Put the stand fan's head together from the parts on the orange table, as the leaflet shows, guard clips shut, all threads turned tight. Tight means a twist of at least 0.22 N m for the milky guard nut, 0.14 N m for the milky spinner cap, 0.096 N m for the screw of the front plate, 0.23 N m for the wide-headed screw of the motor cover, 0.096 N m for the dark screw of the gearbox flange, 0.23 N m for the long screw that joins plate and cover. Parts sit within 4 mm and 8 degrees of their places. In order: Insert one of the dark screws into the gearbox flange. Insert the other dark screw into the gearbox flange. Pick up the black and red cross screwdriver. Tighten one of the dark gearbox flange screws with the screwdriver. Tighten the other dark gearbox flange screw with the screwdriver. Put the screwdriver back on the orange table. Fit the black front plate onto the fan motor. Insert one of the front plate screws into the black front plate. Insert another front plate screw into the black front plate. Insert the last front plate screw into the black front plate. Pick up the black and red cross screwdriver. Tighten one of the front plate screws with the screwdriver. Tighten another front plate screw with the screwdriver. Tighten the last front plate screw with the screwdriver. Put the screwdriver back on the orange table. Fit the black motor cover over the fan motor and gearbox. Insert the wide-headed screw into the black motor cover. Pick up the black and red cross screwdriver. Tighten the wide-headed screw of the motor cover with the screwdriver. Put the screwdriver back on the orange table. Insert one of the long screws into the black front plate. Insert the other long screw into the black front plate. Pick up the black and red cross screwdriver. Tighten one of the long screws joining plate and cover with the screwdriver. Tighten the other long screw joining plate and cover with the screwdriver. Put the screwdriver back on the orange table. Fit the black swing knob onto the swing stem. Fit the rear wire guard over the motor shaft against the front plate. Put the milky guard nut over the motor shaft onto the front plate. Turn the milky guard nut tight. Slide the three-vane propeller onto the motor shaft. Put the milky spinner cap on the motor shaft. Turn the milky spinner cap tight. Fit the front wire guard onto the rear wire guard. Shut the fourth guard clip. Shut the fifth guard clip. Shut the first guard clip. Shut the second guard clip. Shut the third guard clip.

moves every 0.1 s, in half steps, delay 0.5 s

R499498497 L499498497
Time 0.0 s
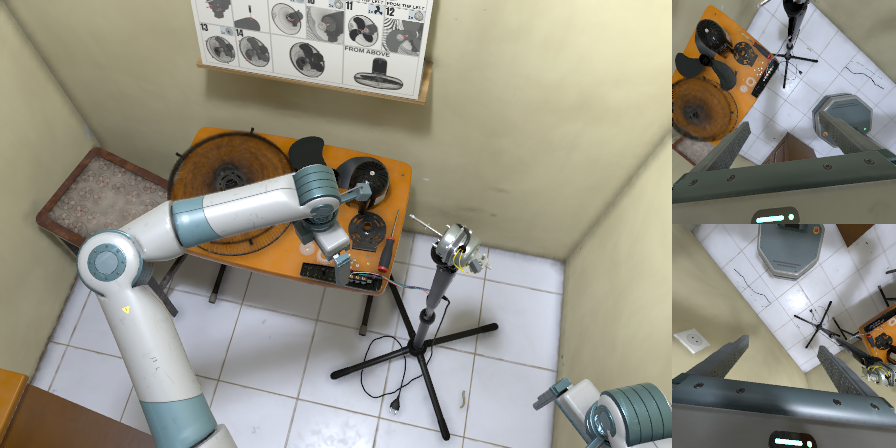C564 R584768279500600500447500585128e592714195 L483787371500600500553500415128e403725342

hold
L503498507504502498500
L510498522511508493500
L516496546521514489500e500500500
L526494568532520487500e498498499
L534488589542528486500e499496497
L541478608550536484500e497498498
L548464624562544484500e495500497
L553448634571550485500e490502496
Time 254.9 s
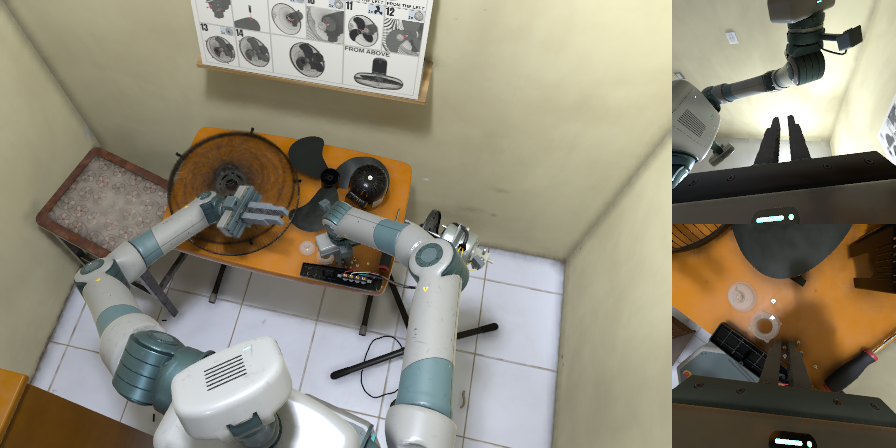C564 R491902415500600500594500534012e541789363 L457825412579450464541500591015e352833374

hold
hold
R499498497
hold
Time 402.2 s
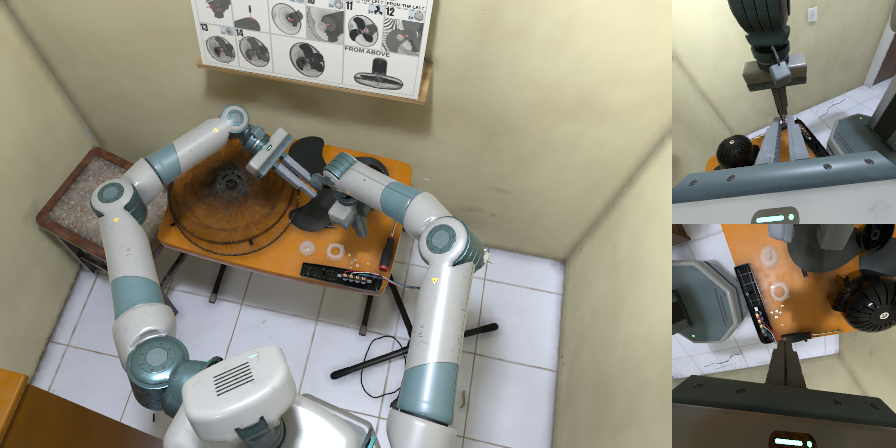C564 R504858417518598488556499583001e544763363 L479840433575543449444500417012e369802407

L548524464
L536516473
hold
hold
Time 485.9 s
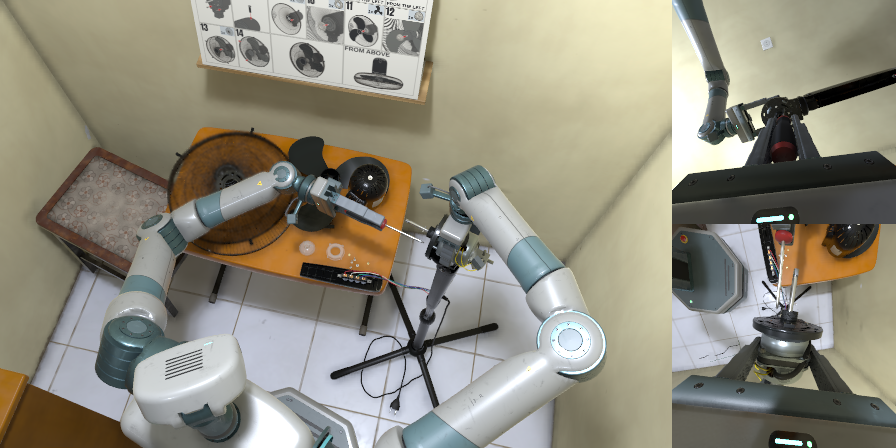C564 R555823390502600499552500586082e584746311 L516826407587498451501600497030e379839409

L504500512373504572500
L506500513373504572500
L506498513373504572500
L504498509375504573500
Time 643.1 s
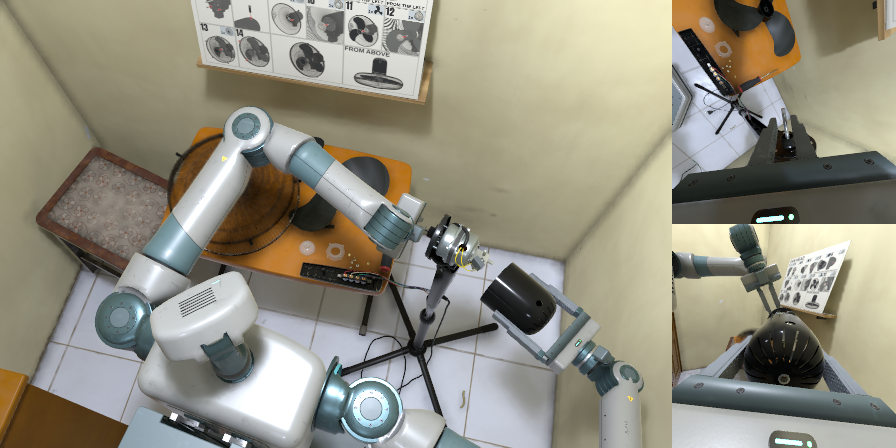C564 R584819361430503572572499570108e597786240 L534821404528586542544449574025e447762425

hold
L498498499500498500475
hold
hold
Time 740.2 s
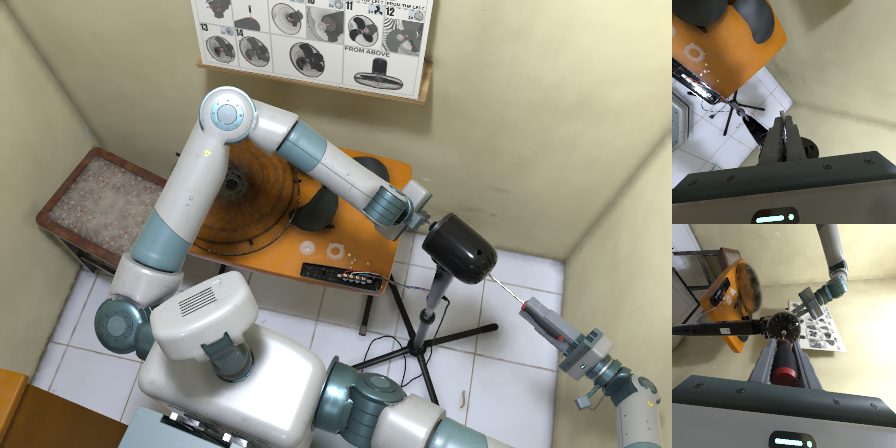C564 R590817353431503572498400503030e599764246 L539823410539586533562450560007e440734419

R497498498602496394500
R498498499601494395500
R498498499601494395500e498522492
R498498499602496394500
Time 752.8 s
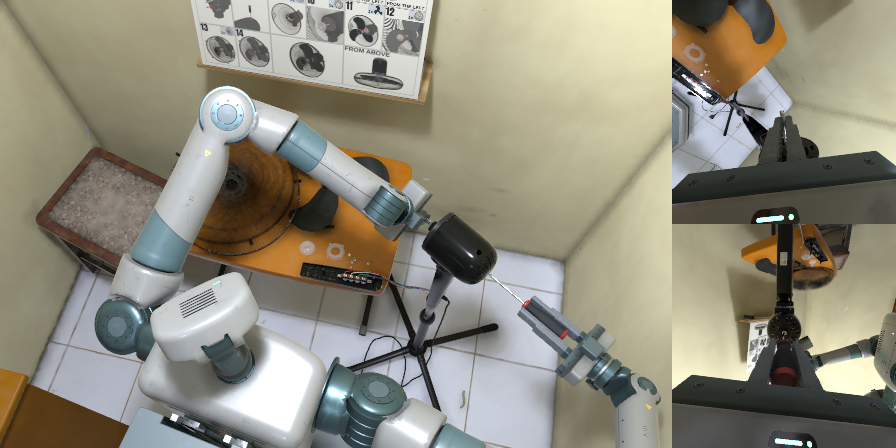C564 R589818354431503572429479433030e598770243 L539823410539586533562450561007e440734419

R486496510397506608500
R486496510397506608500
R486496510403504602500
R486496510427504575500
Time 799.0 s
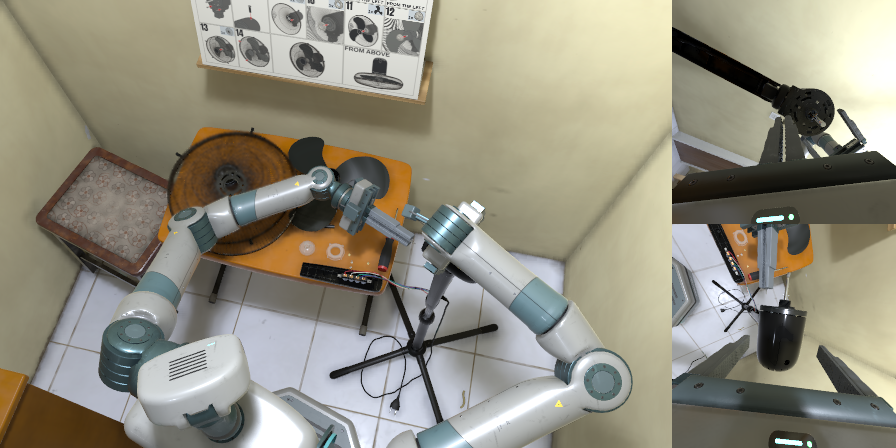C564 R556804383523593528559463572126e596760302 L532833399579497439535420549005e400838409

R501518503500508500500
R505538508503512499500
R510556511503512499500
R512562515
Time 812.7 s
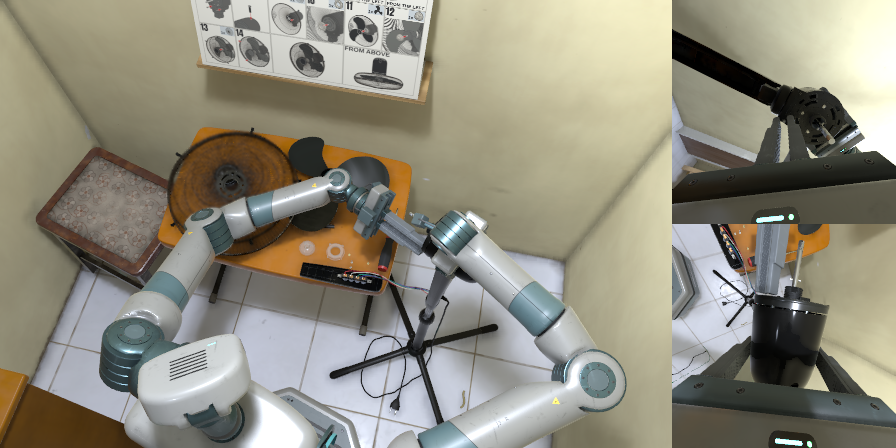C564 R561823386525594525561465571106e597769303 L540833394574496433537419545004e410838408

L503498495
L505498492
L508498491
hold
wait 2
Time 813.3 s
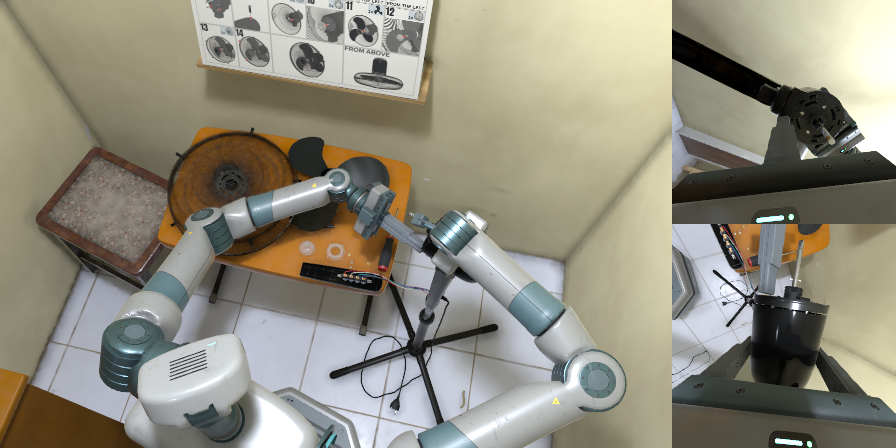C564 R561823386525594525561465571106e597769303 L540833393574496433537419545000e410838408

L499498497
L497498501500500500513
L494498501
hold
hold
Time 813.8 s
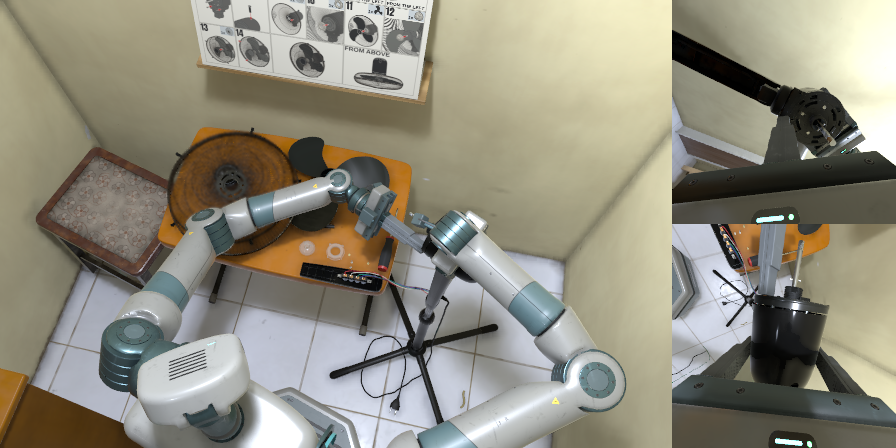C564 R561823386525594525561465571106e597769303 L540833393574496433537419546000e410838408

hold
hold
hold
hold
L502496497
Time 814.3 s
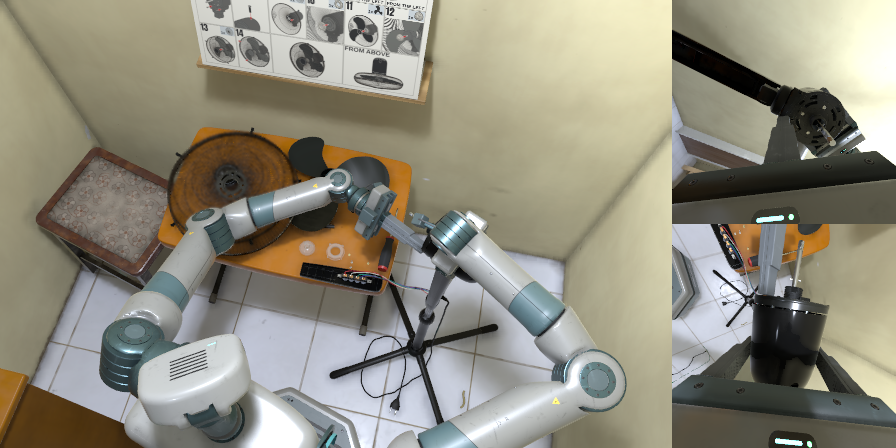C564 R561823386525594525561465571106e597769303 L540833393574496433537419546013e410838408

L503496495
hold
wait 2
L498498499500500500497
hold
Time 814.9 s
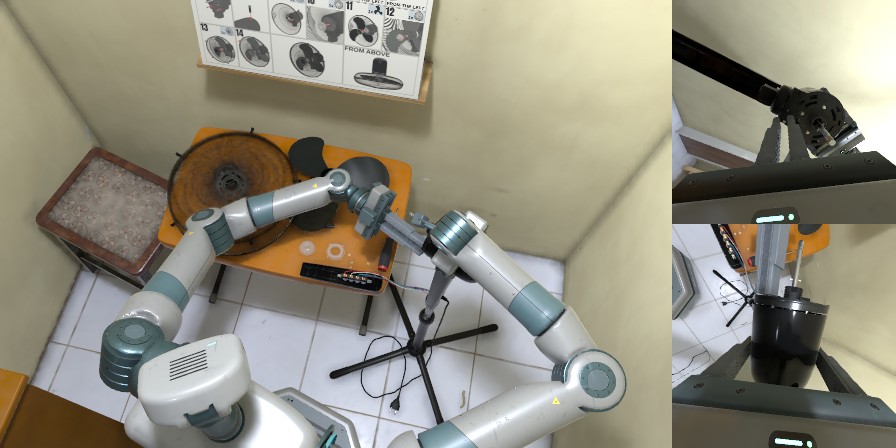C564 R561823386525594525561465571106e597769303 L540833393574496433537419546013e410838408

L498498499500500500497
hold
L498498499500500500497
hold
hold
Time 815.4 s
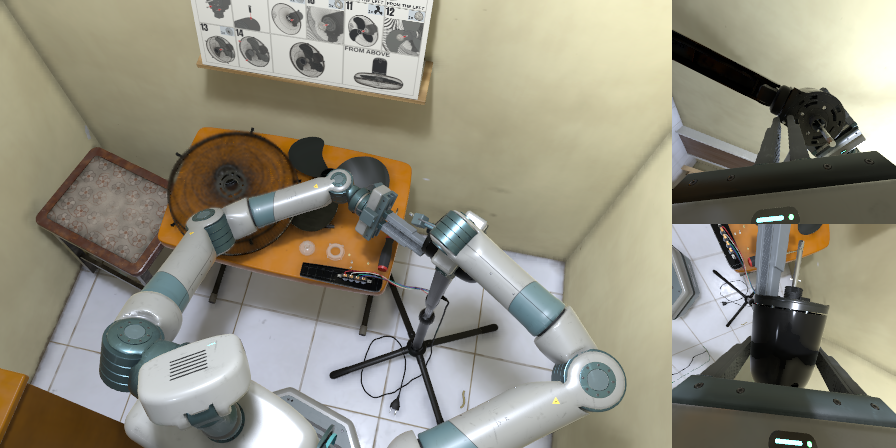C564 R561823386525594525561465571106e597769303 L541833393574496433537419546010e411838408

L498498499500500500506
hold
hold
hold
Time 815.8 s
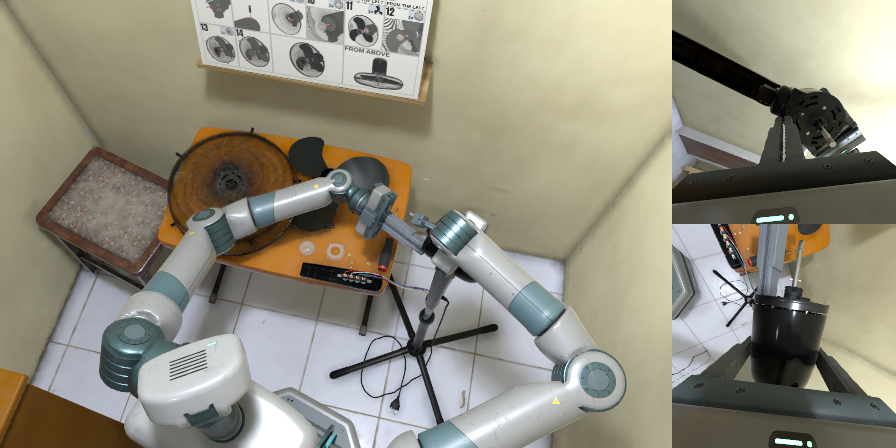C564 R561823386525594525561465571106e597769303 L541833393574496433537419546005e411838408

hold
L496498500
L493498503
hold
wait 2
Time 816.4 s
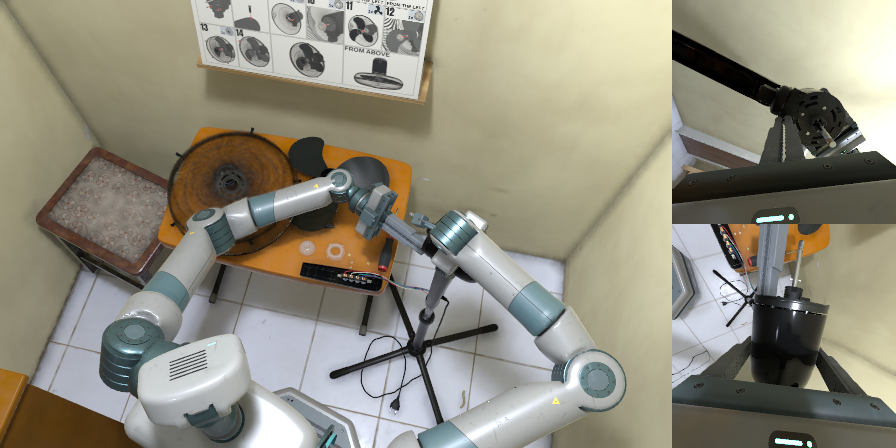C564 R561823386525594525561465571106e597769303 L541833393574496433537419546005e411838408

hold
L500498496
L503498492
hold
hold
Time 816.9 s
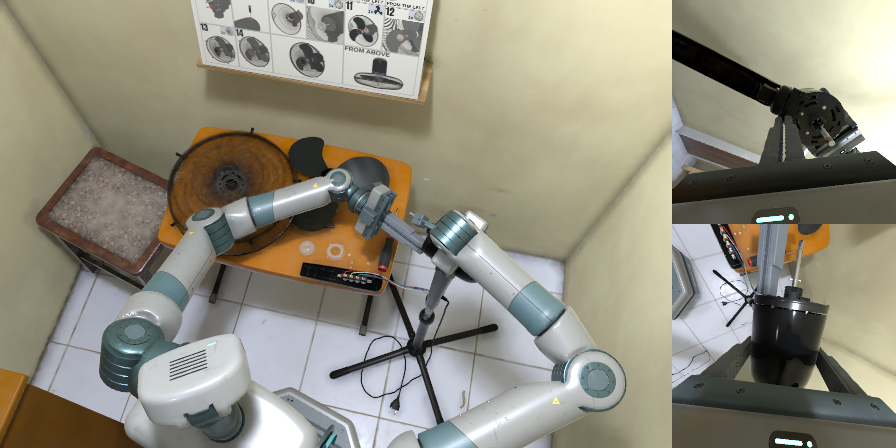C564 R561823386525594525561465571106e597769303 L540833394574496433537419546005e410838408

hold
R497496501504502498500
R497496501505500496500
hold
R497496501507500497500
hold
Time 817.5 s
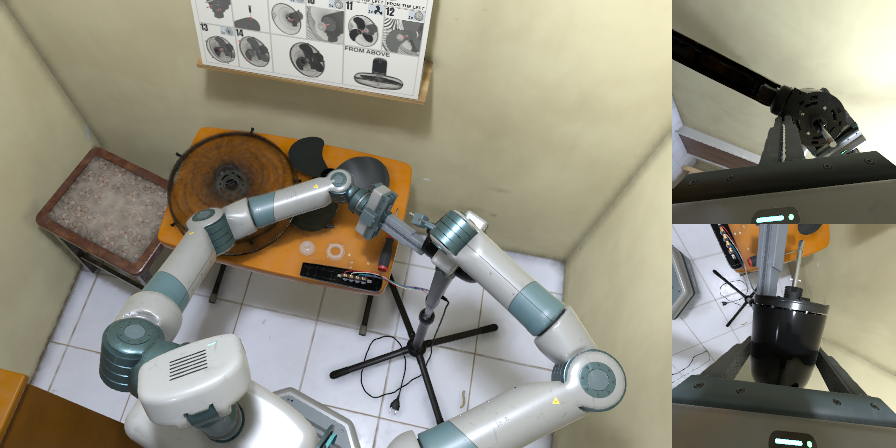C564 R561823386525593525561465571106e597769303 L541833393574496433537419546005e411838408

hold
hold
R497496501504500498500 L499496497
R497496501500500500500 L502496497502500497500
L500496496521500482500
L500496496539498463500
L500498496555498450500e514518485
L500498496560498445500
L500498496547498459500
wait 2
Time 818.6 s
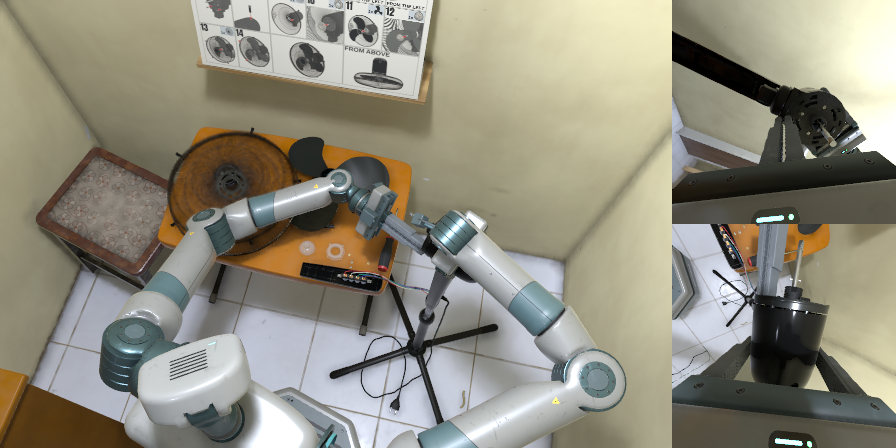C564 R561823386525594525561465571106e597769303 L541833393574496433534416542005e411839408

hold
hold
L499498497501500498500
hold
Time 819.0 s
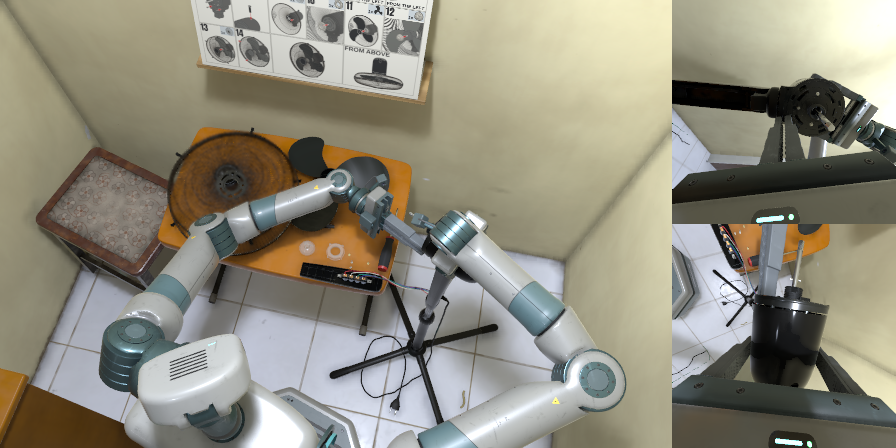C564 R561823386525594525561465571106e597769303 L541833393574496433510402516005e412841406

hold
L498498499
L494498501
hold
hold
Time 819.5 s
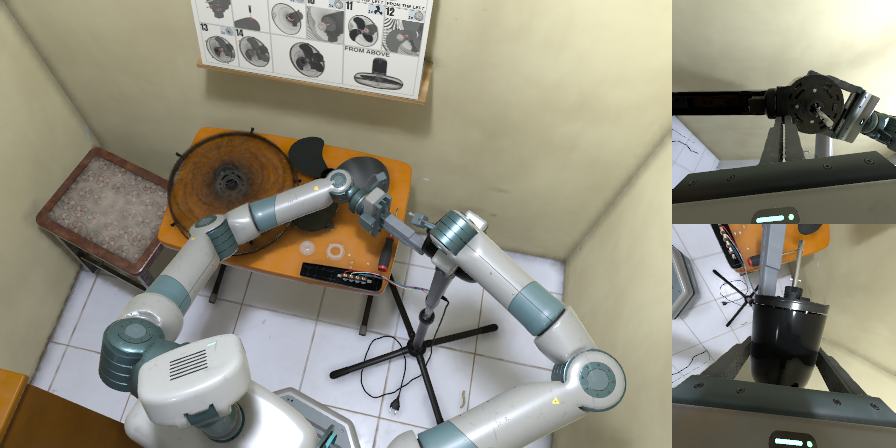C564 R561823386525594525561465571106e597769303 L541833393574496433507401513005e412842406

R497496501502502501522 L496498502500500500510
L497498501500500500508
hold
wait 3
R489460488 L475498517
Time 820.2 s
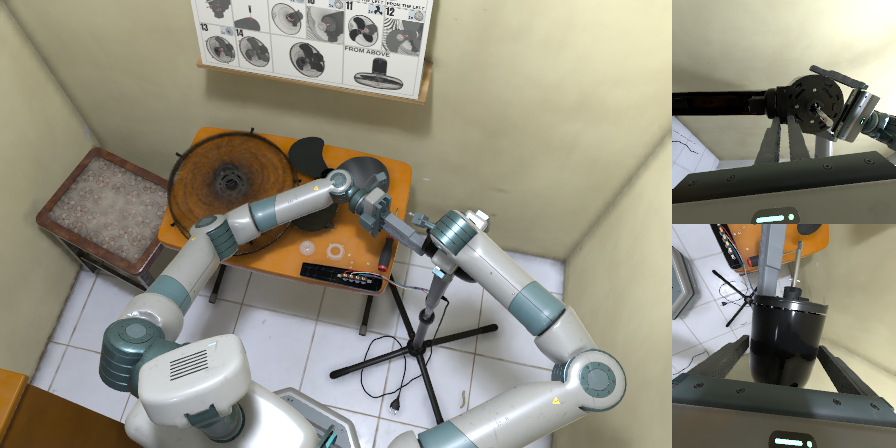C564 R561822387525593525561465571128e597769303 L540833393574496433507401513013e412842405

R477420476 L452500539
R468386468e488432500 L427496553498500499500
R460376466501498498494 L412484554493498496500
R450390474502488497500 L395460540482496491500
R439416485509476494483 L381436525471494486500e395524486
R422478512516454489500 L370418511463492484500e386544467
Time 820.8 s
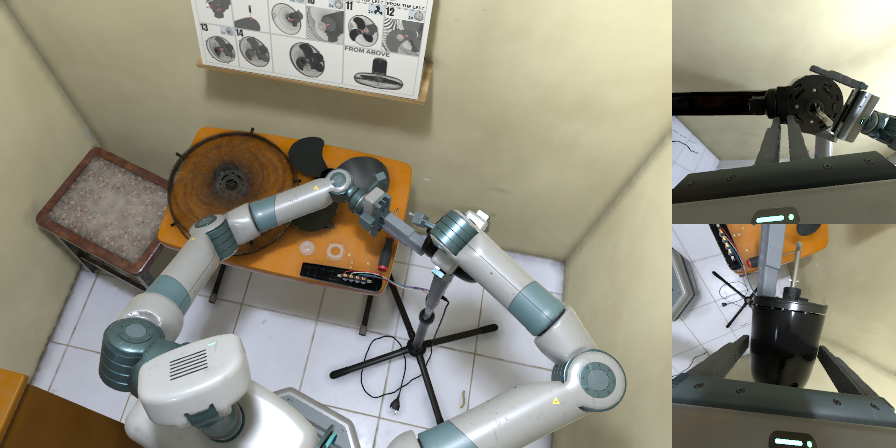C564 R561820386525594525561465571128e596767303 L539833394574496433507401513013e410841406

R406540533526436485482 L365408505460492485500e385550454
R394588552532426482500 L363406500457492485500e385550450
R389610558536426485482 L363406500457494485500e384538449
R386620558536434487500 L362406499459494486500e383526450
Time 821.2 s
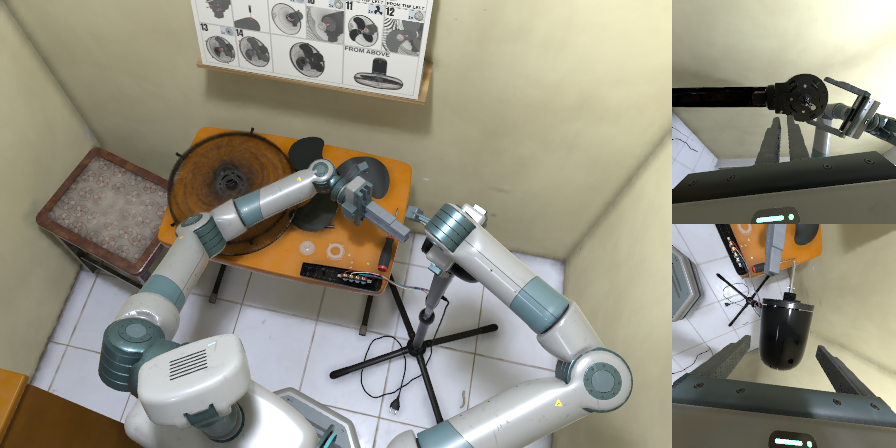C564 R555802381525593527559463572108e594757303 L526830402575491434504402518013e398843406

R387624557536444492481 L360406498459494486500e383516450
R391630554533462500500 L360406498460494489500
R396632553531480507479 L369412498463496491500
R403636550526502519500 L405434497474498493500
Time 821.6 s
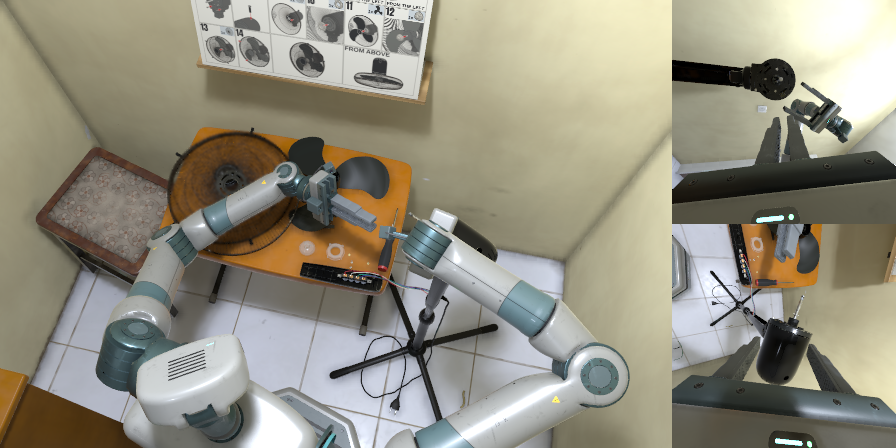C564 R541808387520586547530449581073e594764306 L505816404577472442496408539013e378850400

R412640551520524529486 L446460497
R424644549510552541500
R435644547500574552496e402664566
R448632538488588556500
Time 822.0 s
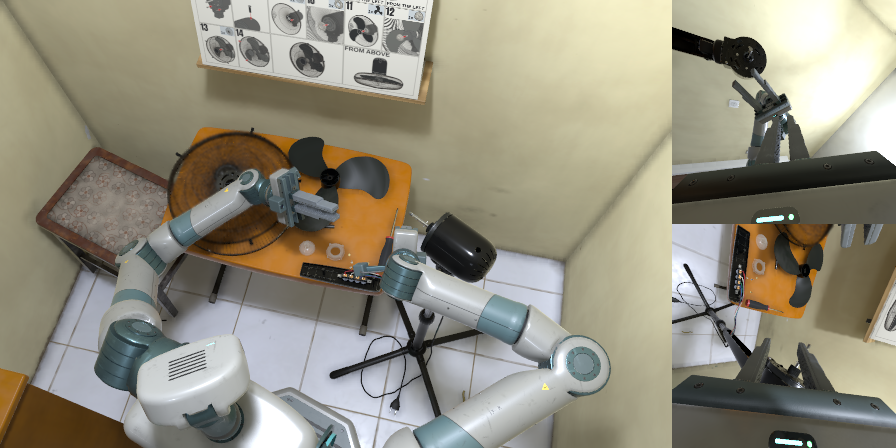C564 R524828397508575566505434575035e592783313 L483802404577456453488419557013e358851392

R459616528478592557500
R467596519471590555500
R472582511464586550500
R475566506459580547500e422540546
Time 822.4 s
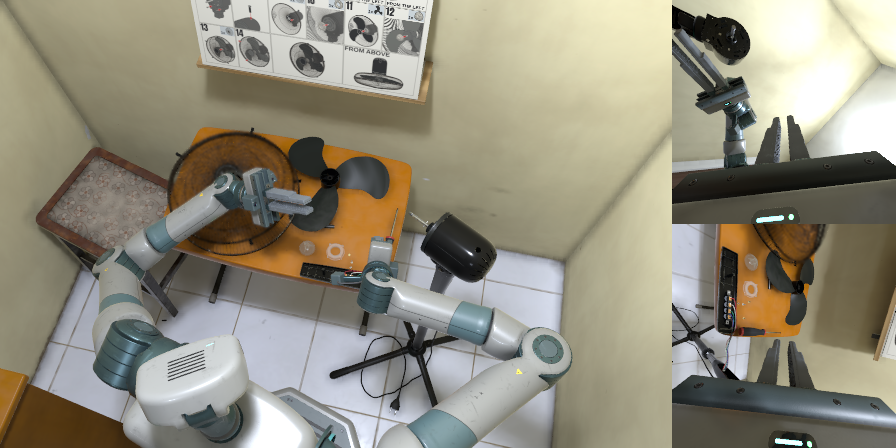C564 R510850405507570571526430566011e581809324 L474796404576451458487425564013e353851389

R477556502455574542500e435512547
R478544498452568539500e441502546
R479538496449564536500
R477544495448560534500
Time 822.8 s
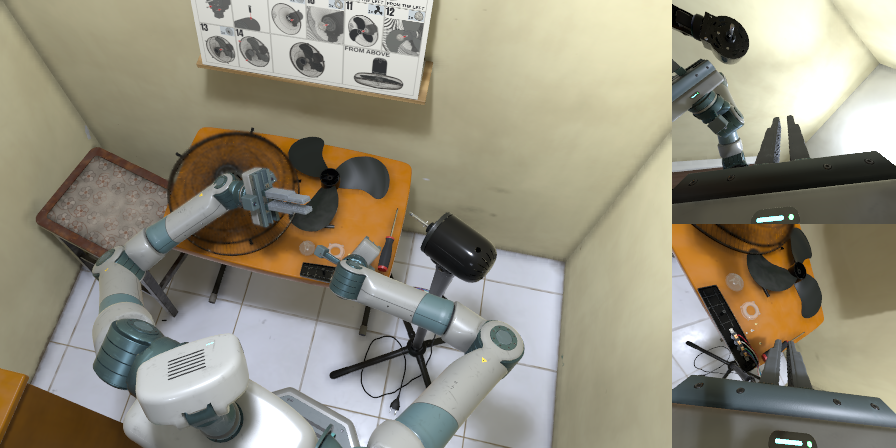C564 R504868410516581557573452548011e565826332 L474796404576450458486425565013e353851389

R478554493452554531500e443510531
R483570494465540523500e462506519
R489578495480524513500
R496562495
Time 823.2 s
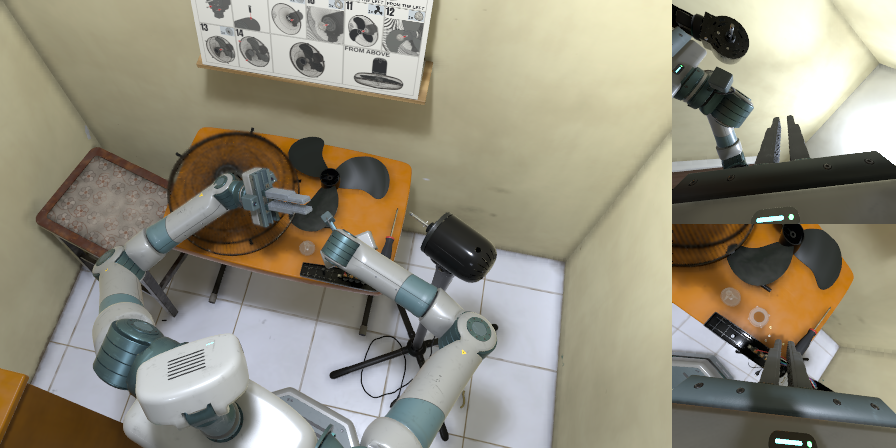C564 R500877411513595529596481521011e555828339 L474796404576450458486425565013e353851389

hold
hold
hold
hold
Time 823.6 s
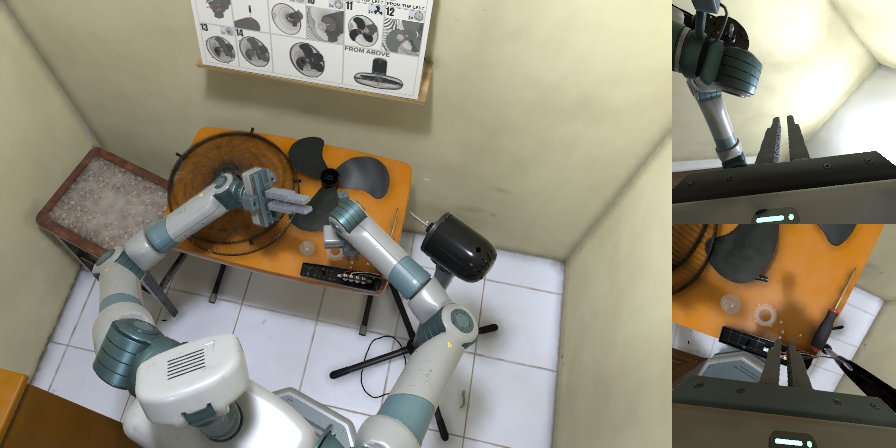C564 R497886411501600502600499496011e548829343 L474796404576450458486425565013e353851389

hold
hold
hold
R502498497 L503498495
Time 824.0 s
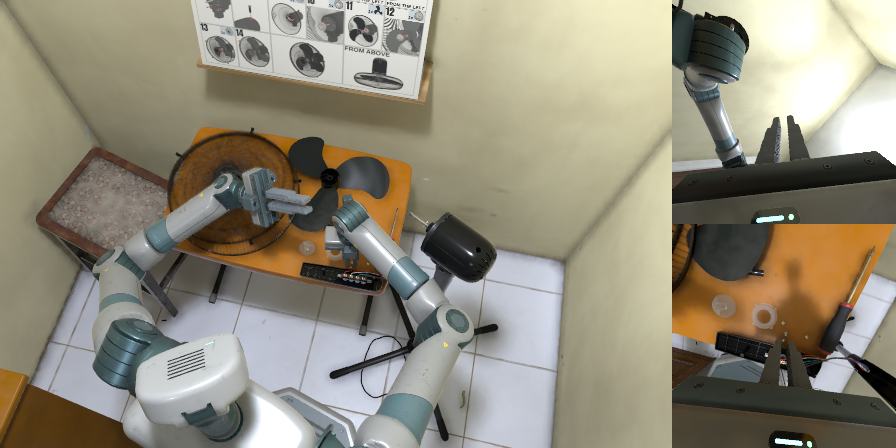C564 R496892410500600500600500493011e547831342 L474796404576450458486425564013e353851389

hold
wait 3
R503506511
R502514523498500499500
R502522527
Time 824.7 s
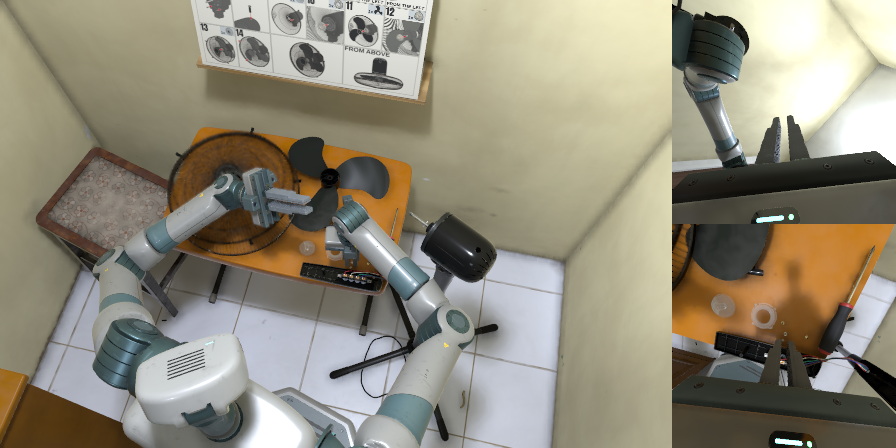C564 R497893410500600500600500494011e548831342 L474796404576450458486425564013e353851389

R501524522
R500518512
R502510504
hold
hold
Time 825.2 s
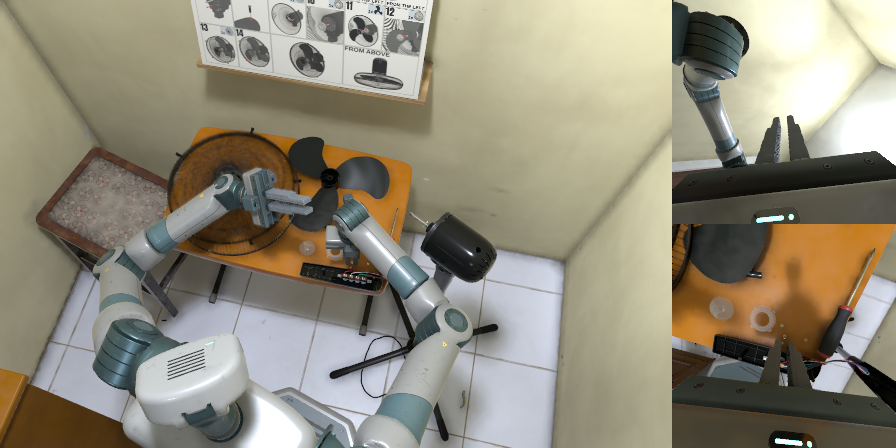C564 R497895413500600499600500493011e546831343 L474796404576450458486425564013e353851389

hold
R501504498
R501510498
R499516497
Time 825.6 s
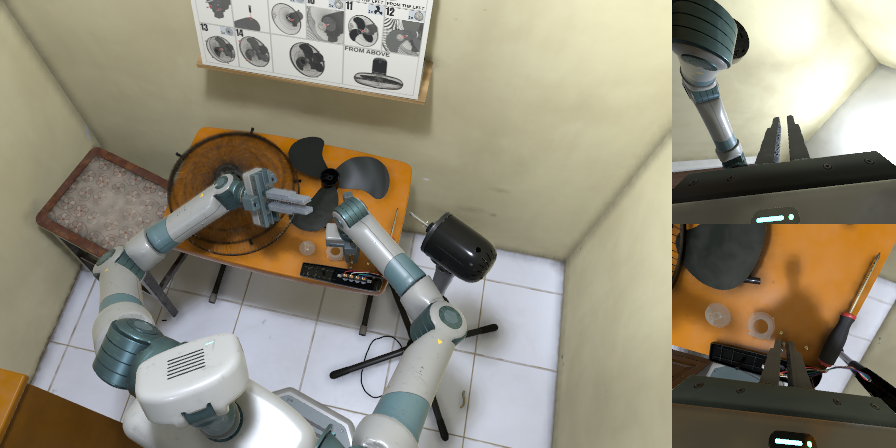C564 R497897415500600499600500494011e544831344 L474796404576450458486425564013e353851389

R498516499
hold
R499506497
hold
hold
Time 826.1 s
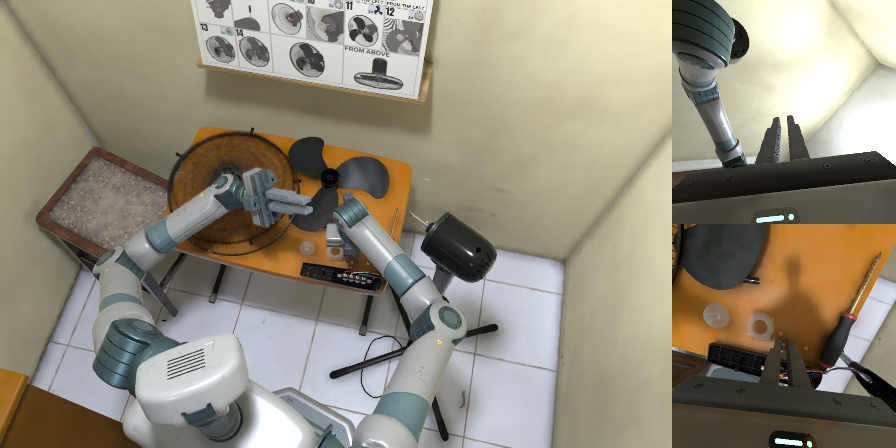C564 R497899415500600499600500493011e544832344 L474796404576450458486425564013e353851389

R501498498
hold
R501498498500500500497
hold
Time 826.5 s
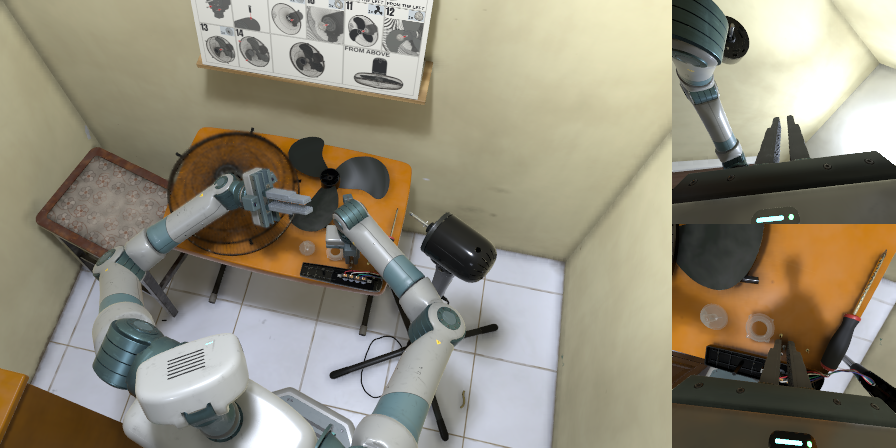C564 R497900415500600499600500493011e543832344 L474796404576450458486425564013e353851389

R499498497500500500497
hold
hold
hold
R501474498
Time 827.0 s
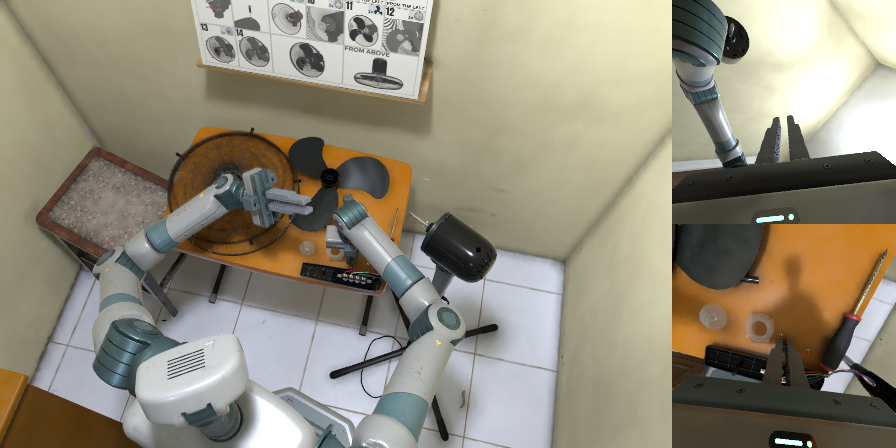C564 R497900415500600499600500493006e543832344 L474796404576450458486425564013e353851389

R498448499
R487420501502500501500
R471406501502502504500
R456400487512510515500
R450400471521520527500
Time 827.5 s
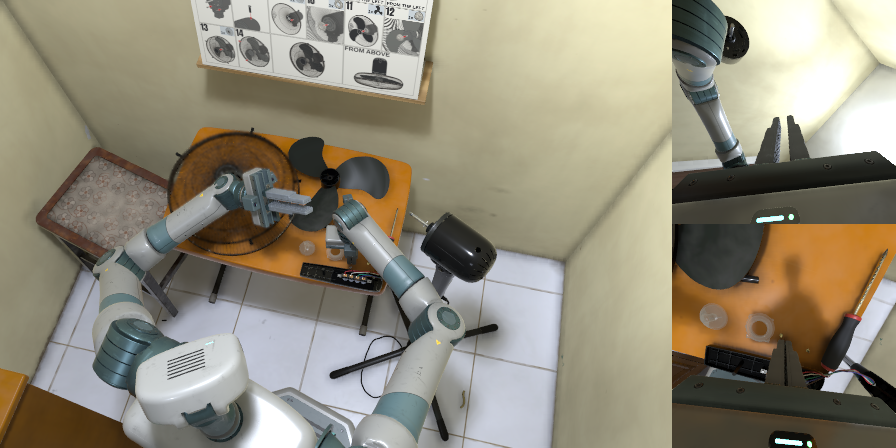C564 R497900415500600499600500494002e543832344 L474796404576450458486425565013e353851389

R452402451529532540500
R461400438530540550500
R472386431526546556500e574560405
R485366429521548560500
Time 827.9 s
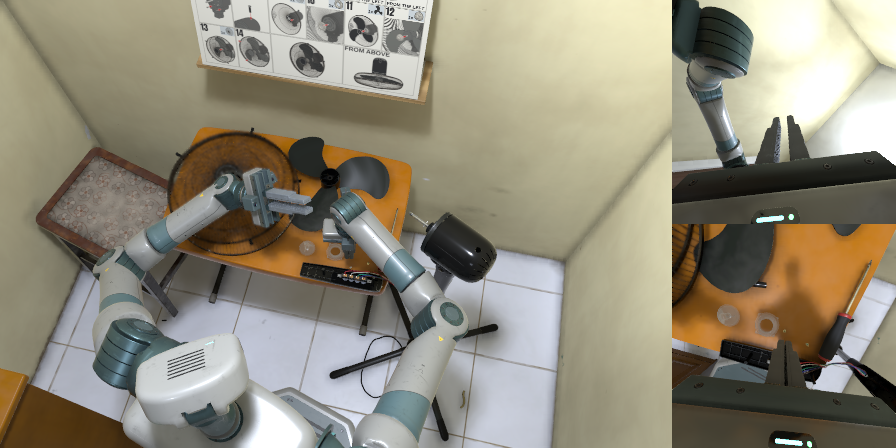C564 R493887415498600501600502492002e545827346 L474796404576450458486425565013e353851389

R501348434514546561500
R513336442506544558500
R525330449500538557500
R532330456495534553500 L505498496
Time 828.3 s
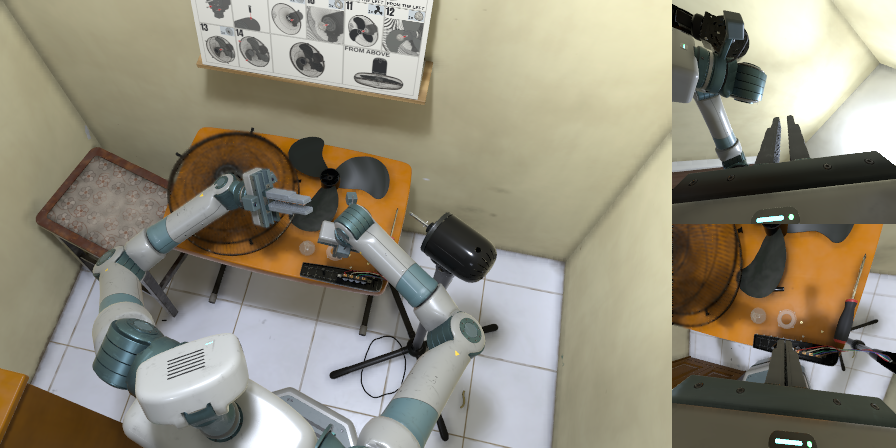C564 R486871407477595520593527476002e556834334 L474796404576450458486425564013e353851389

R539328463492530551500 L523500486
R543328468490526550500 L545500474
R549328471489524552500 L561500463
R550328472489522552500 L568500460e551516508
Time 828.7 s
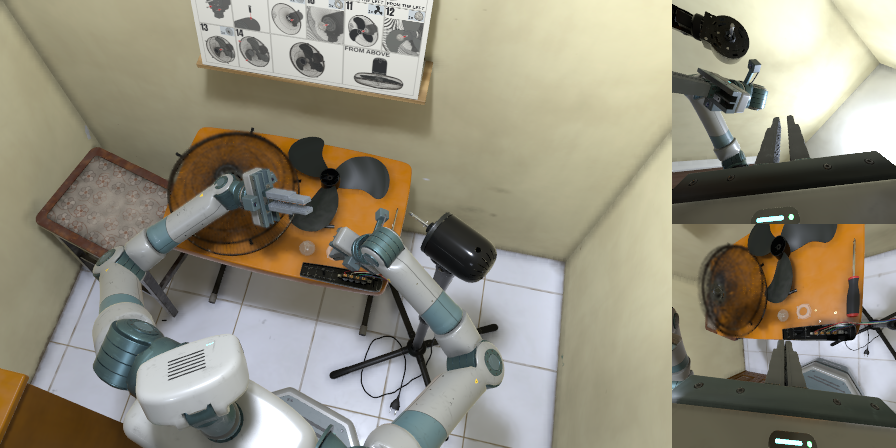C564 R487847398456583534572555458002e565837323 L474796404576450458486425564013e353851389

R554328475486520553500 L567496461e550512510
R549336479487516551500 L561492463e546508512
R521376492488512542500 L553486467e544506513
R491424506493508531500 L546480472e538502514
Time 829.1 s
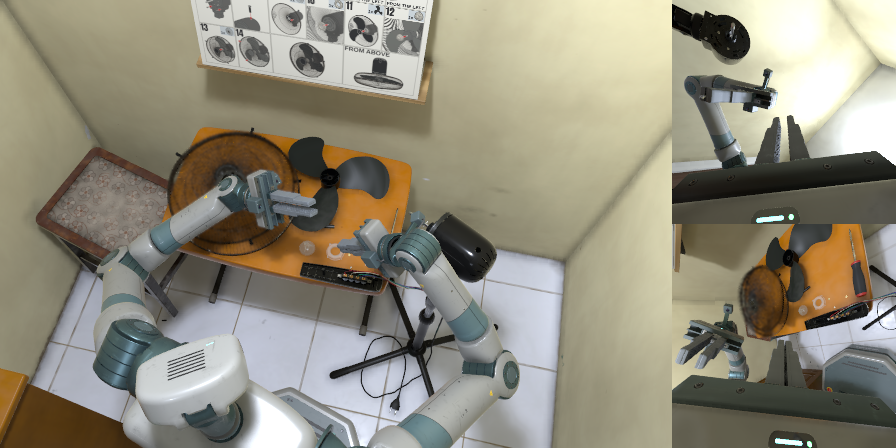C564 R493820393440570539547570446001e572832320 L479796401576450458486425565013e357853389

R479464511 L531482481e528498512
R481486507
hold
hold
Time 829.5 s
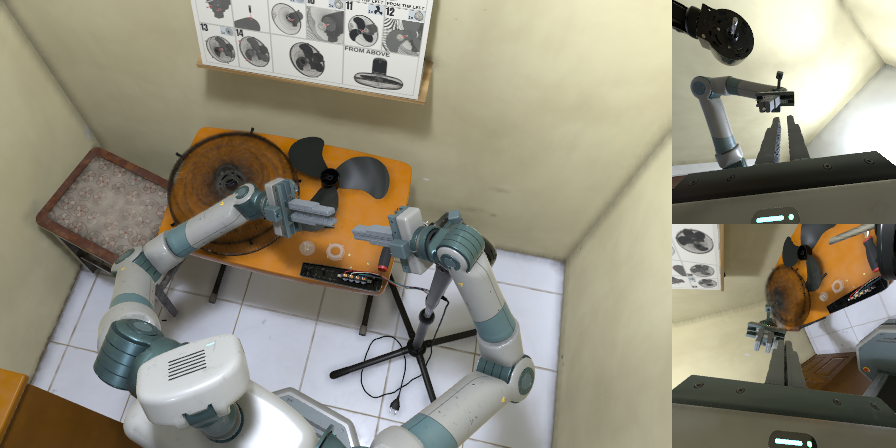C564 R501795390427555541521575437001e577826319 L489795395576450458486425564013e364855391

hold
hold
hold
hold
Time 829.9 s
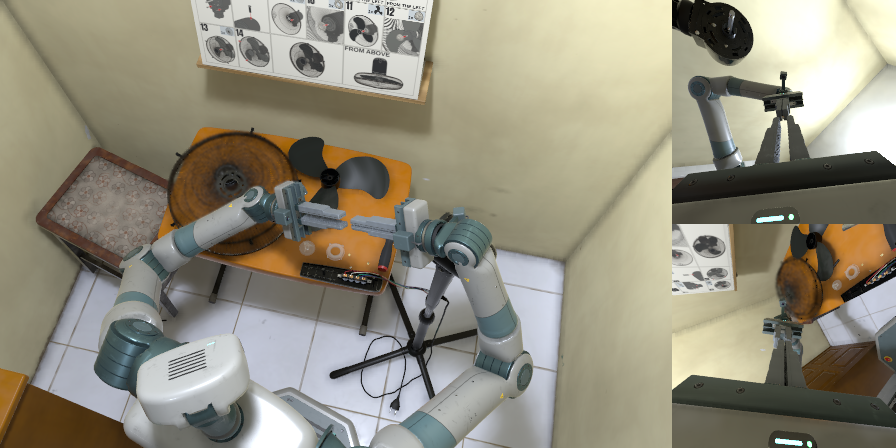C564 R498791391424550541514575435001e575826321 L493793393576450458486425564013e368855392

hold
R498500499
L498498499
hold
hold
R499498497
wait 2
L510496492
L519494488
L519494488498500499500
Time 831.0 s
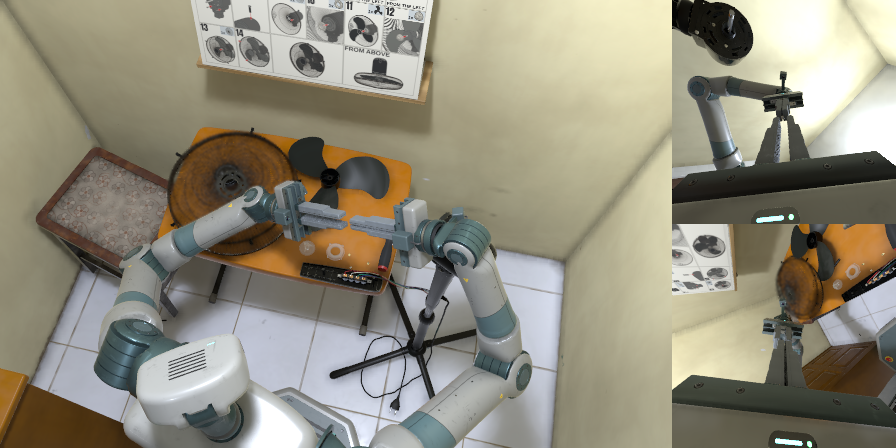C564 R498791392424550541514575435001e575826321 L493793393576450458486425564013e367855392

hold
hold
L500498496
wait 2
L505494496502500501500
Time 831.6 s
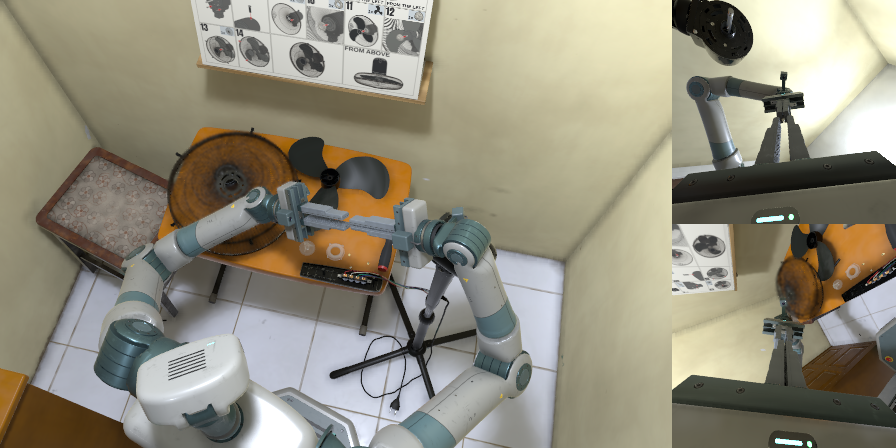C564 R498791392424550541514575435001e575826321 L495793392576450458486425565013e370855392

L509492494
hold
hold
hold
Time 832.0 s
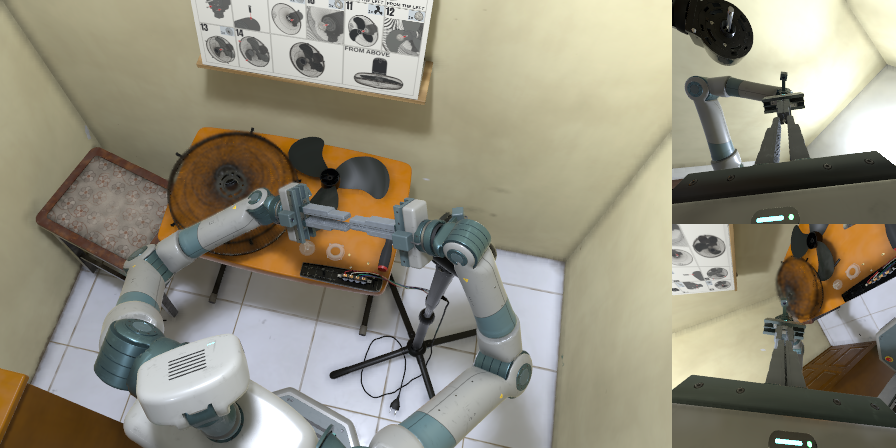C564 R498791392424550541514575435001e575826321 L496793392576449458486425565013e370856392

hold
L499498497500500500497
L499498497500500500497
L499498497500500500497
